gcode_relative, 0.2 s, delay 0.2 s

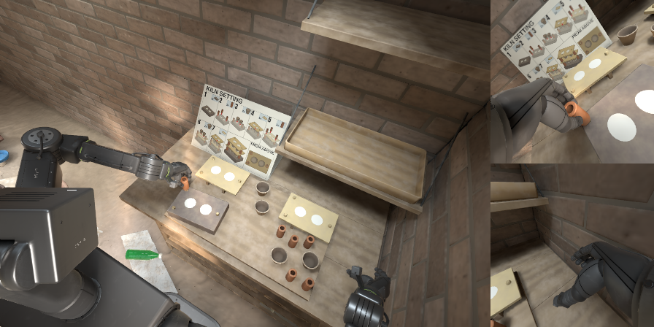R 469 -498 166, 56 32 -77, 50 -86 0, 70, tips 13 -2 104, 18 81 106, 3 81 105, -10 81 102, -23 79 90. L 484 165 114, 2 -9 -100, -100 -1 -2, 20, tips 12 -24 104, 18 -56 105, 3 -57 105, -10 -51 102, -23 -53 92. Base. Camera 98 -270 897, 58 28 -77, 49 -87 5

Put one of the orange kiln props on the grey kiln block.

T1 G91 G1 X0.0 Y0.0 Z0.0 A0.0 B0.0 C0.0 S69.8
T2 G91 G1 X0.0 Y0.0 Z-2.9 A0.0 B0.0 C0.0 S5.3
